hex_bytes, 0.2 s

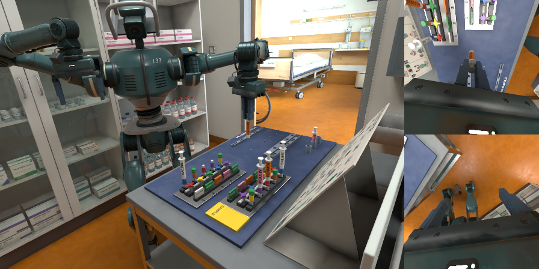R -403 153 770, 0 100 0, -97 0 -24, 110. L 141 256 786, 1 100 1, -55 0 83, 14. Base. Camera 465, -3 37 93, 100 7 0

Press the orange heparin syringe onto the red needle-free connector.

800800800800800800000AC385780781080B812E92800800800
